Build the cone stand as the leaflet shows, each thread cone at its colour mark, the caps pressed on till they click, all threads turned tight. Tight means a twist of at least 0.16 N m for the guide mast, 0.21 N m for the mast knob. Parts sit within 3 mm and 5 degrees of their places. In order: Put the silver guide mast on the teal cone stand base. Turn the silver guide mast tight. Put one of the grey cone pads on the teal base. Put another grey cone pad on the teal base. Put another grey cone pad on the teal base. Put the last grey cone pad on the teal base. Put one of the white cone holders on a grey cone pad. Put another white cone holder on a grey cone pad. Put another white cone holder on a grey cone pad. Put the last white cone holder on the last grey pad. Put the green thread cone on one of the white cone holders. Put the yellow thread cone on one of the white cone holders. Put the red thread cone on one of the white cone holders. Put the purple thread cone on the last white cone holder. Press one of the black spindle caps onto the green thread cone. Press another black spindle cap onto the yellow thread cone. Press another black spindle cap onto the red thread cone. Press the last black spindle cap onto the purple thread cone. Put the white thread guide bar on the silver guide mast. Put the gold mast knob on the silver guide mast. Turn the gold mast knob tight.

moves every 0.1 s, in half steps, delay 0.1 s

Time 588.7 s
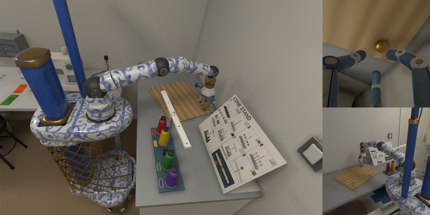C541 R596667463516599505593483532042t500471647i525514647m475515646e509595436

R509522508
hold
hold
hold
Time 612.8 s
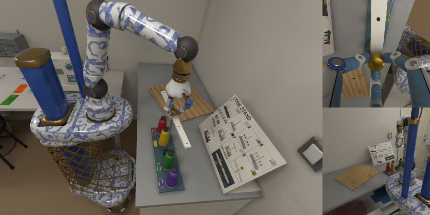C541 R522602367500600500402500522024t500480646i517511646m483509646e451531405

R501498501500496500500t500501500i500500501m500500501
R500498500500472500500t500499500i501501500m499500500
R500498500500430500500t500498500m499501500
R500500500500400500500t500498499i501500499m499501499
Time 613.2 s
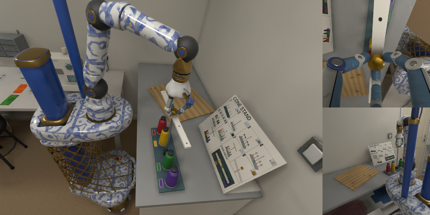C541 R522602367500600500400500506027t500478647i518512647m481510647e451531405

R500500500500390500500t500498499i502501499m498502499
R500500500500390497500t500495500i506502500m494504499
R500500500500390497500
R500500500500390500500m497502500
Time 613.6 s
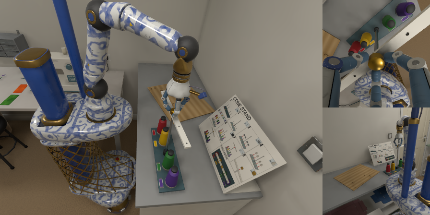C541 R523602368501600500427501432035t500474646i522513646m477513646e450530404

R500500500500390500500
R500500500499388499500
R499498499499390499500t500499500
R499498501500390500500
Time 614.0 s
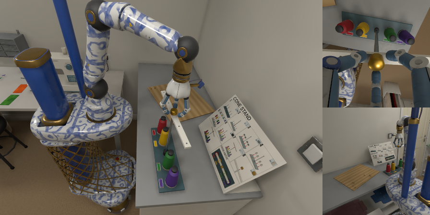C541 R522602367500600500500500400040t500473646i524514647m476514646e450530404

R500500500500390500500
R500500500500390500500
R500500500500390500500
R500500500501390499500
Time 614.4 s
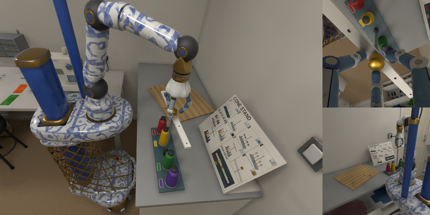C541 R522602367500600500573500432040t500472646i524514647m476514646e450530403

R500500500501388499500
R500500500499390499500
R500500500499390499500
R500500500499390499500
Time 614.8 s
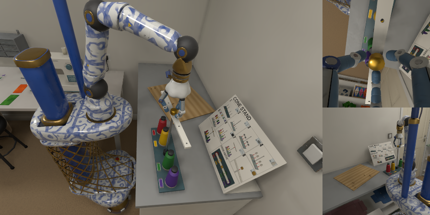C541 R522602368501600500600499508040t500472646i524514647m476514646e449530403

R500500500500388500500
R500500500500388500500
R500500500499390499500
R500498500499390499500
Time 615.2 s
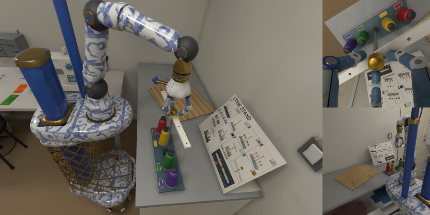C541 R522602367500600501562499579040t500472646i524514647m476514646e449530402

R500498500499390499500
R501500499499390499500
R500500500500388500500
R499500501500390500500
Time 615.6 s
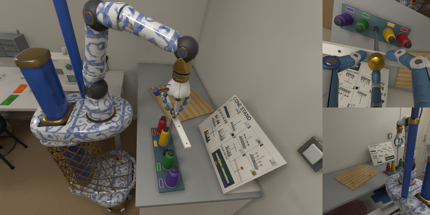C541 R522602367500600500484500599040t500472646i524514647m476514646e449531402

R500500500499390499500
R500500500499414499500
R499500501500458500500
R499500501
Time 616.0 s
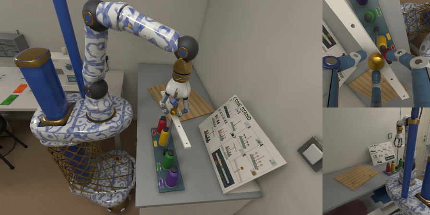C541 R522602367500600500425500566040t500472646i524514647m476514646e449530402

hold
hold
Rt500505501i495497500m504498501
Rt500510500i491494500m509495500
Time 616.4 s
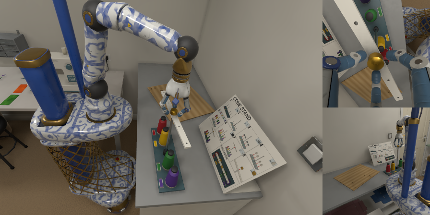C541 R522602368500600500424500565038t500473647i523514647m476513646e449530402

Rt500502499i497498499m502499499
Rt500505498i492495497m507496497
Rt500508496i489494494m510494495
Rt500509497
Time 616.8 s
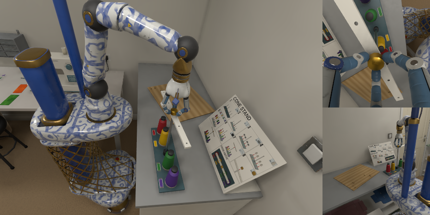C541 R522602368500600500424500565025t500478646i517510646m483510645e449530402

R500500500500524500500
R500498500500568500500t500506498i493496497m506497498
R499498501501600501500
R499500501501610501500t500507497i491495496m507496497
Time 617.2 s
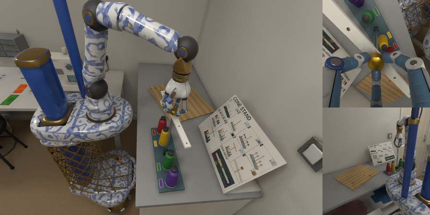C541 R522602368500600500459500591025t500478646i517509646m483510645e449530402

R500500500501610501500t500508497i490495495m509494496
R499498499500610503500t500509496i489494494m510494495
R500498500500612503500
R499498501500612500500
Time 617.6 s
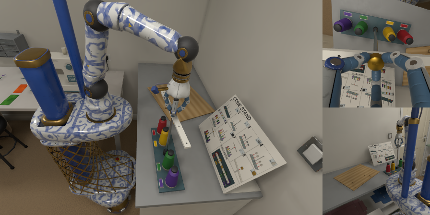C541 R522602368500600500539500592024t500479646i517509645m483510645e450531402

R499498501500610500500
R497498500501610501500
R499498501501612501500
R499498501501612501500
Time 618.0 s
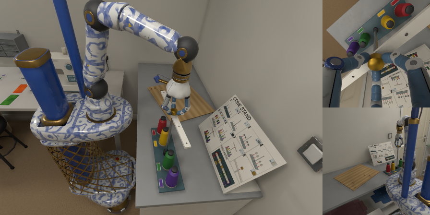C541 R522602368500600500594500534024t500479645i517510645m483510645e449530403

R499498501501612501500
R499498501500610503500
R499498501500610503500
R499498501500610500500
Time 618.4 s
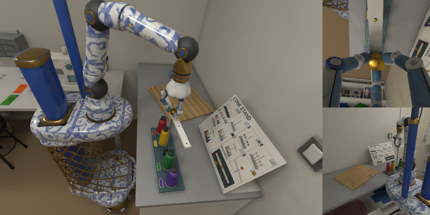C541 R522602367499600500589501454024t500479645i517510645m483510645e450531404

R499498501500612500500m510492495
R499498501500610500500
R499498501501612501500
R499498501500612500500
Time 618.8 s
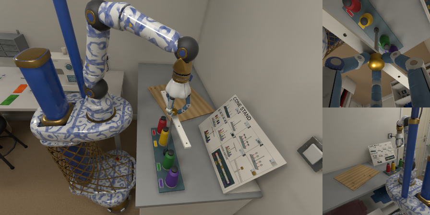C541 R522602367500600500526500403024t500479645i517510645m484510645e450531404

R499498501500612500500
R499498501500612500500e496498496
R499498501501610501500
R499498501501610501500
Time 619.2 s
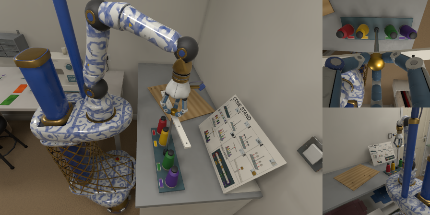C541 R522602367500600500446500416024t500479645i518509645m484510645e450530404

R500498503500610500500
R501498501500610500500
R500496500500612500500i487495495m508492495
R500496500500612503500
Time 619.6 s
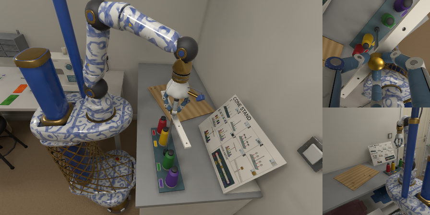C541 R522602368500600501402500482024t500479645i517510645m484510645e450530405

R499498501500586503500
R499498501500542500500
hold
Rt500507498i491495496m508495496
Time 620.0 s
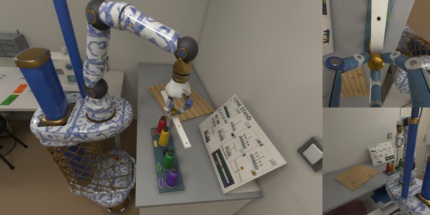C541 R522602368500600500402500521024t500479646i516510646m483509645e450530405

R500498500500500500500t500506498i493496497m507496497
Rt500503499i496498499m503498499
R500498500500498500500t500500499i499500500m500499500
R500498500500472500500t500499500i500501500m499500500
R500498500500428500500t500499499i501501499m499501499
R500500500500400500500t500498499i502500499m499501499
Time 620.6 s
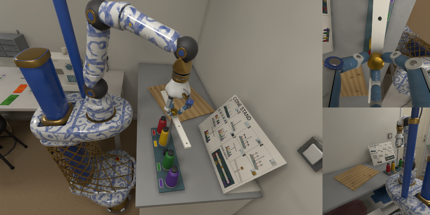C541 R522602368500600500400500506027t500477646i518511647m481509646e450530405

R500500500499392499500t500497500i502500500m498502500
R501500501500390497500i503501500m497502500
R500498500501390499500t500499500m498501500
R500500500500390500500
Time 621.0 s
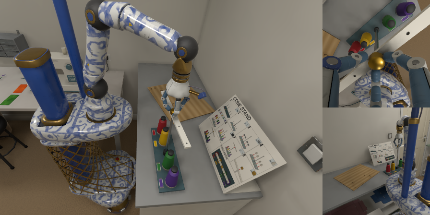C541 R522602368500600500427501432033t500474646i520512646m479511645e450530404

R500500500499388499500t500499501i503501501m498502501
R500500500499388499500i503501500
R500500500500390500500t500498501i502501500m498502501
R500500500500390500500i501501500
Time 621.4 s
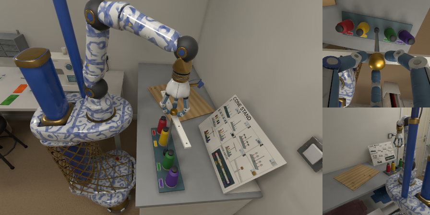C541 R522602368500600500501500400037t500473646i523513646m477513646e450530404

R500500500501390499500
R499498499501390499500
R500498500500390500500
R500500500499390499500m499501500
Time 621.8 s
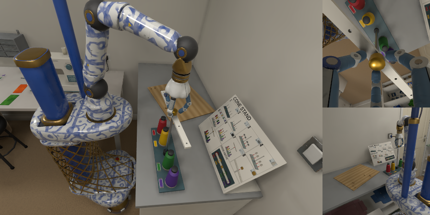C541 R522602368500600501574500432039t500472647i524514646m477513646e450530403

R500500500499390499500
R500500500500390500500
R500500500500388500500
R500500500500390500500
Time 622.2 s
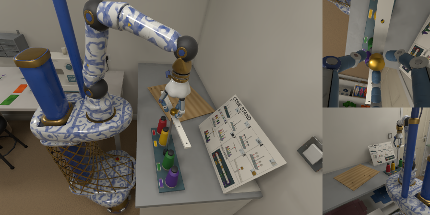C541 R522602368500600500600500508040t500472647i524514646m476514646e449530403

R500498500499390499500
R500500500499390499500
R500500500500390500500
R500500500500390500500
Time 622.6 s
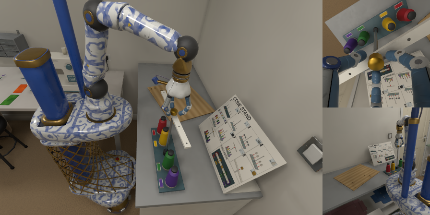C541 R522602368500600500562500579040t500472647i524514646m476514646e449530402

R500500500501390499500
R500500500501390499500
R500498500499390499500
R500500500499390499500
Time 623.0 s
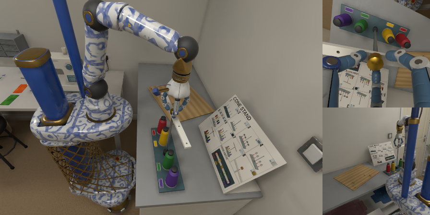C541 R522602368500600501484499599040t500472647i524514646m476514646e449530402

R499500501499390499500
R500500500500414500500
R500498500500458500500
hold
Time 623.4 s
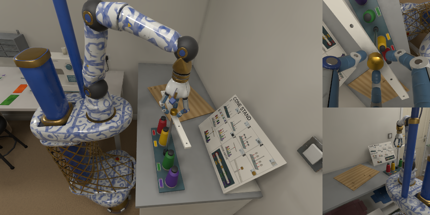C541 R522602368499600500425499567040t500472647i524514646m476514646e449530401

hold
Rt500503500i498499500m502499500
Rt500508500i493496500m506496500
Rt500506500i496497500m505497500
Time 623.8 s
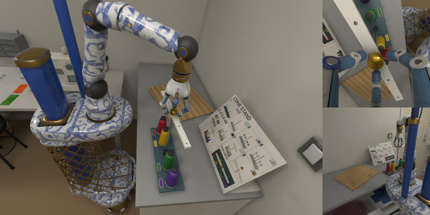C541 R522602368500600500424500566037t500474647i523513646m477514646e449530402

R500500500t500504498i495497498m505497498
Rt500507497i491495496m509495496
Rt500510495i488493494m512493494
R500498500500506500500
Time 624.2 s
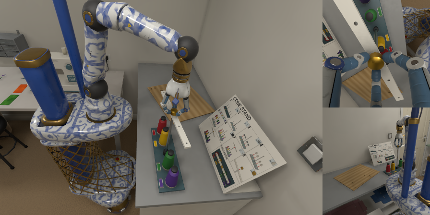C541 R522602368500600500425500566025t500479646i517510645m483510645e449530401

R500498500500546500500t500510496
R500498500500588500500i489494495m509494496
R499498501500608500500
R500498500500610500500
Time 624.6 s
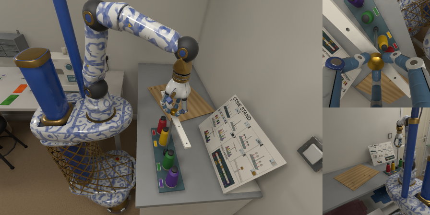C541 R522602368500600500459500591024t500480646i517510645m483510645e449530402

R500498500501610501500
R500498500501610501500
R499498501501610501500
R497498500500612500500
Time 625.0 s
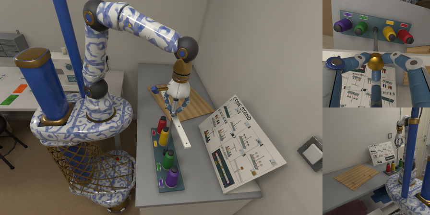C541 R522602368500600501539499592024t500480646i517510645m483510645e449530402

R497498500500612503500
R499498501500612503500
R500498500501612501500t500508497i490492495m511493495
R497498500500612500500
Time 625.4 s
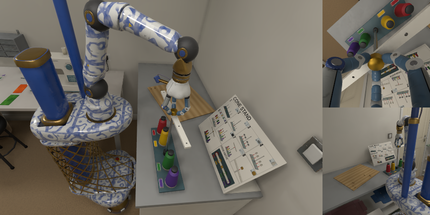C541 R522602368500600500594500533024t500480646i516510645m483510645e450530403

R499498501501610501500
R499498501501610501500
R499498501501612501500
R499498501501612501500
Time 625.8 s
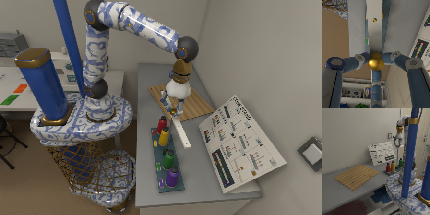C541 R522602367500600500588500453024t500480646i517510646m483511645e450530404

R499498501501612501500m509492495
R497498503499610501500
R497498503499612501500
R500496503501612501500
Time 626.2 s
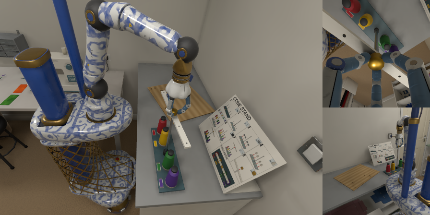C541 R522602367500600500524500403024t500480646i517510646m484511645e450530404

R499496501501610501500
R499498501500610500500
R500498503500610500500
R500496503500612500500
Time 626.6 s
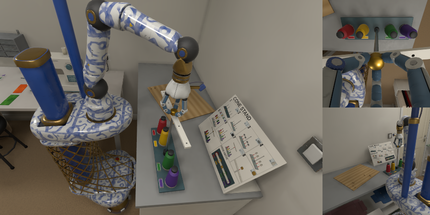C541 R522602367500600500445500416024t500480646i517510646m483510645e451530405

R500496503501612501500
R499498501500612500500e498500496
R500498500500612500500t500509496i488494494m508491495
R500496500500604500500
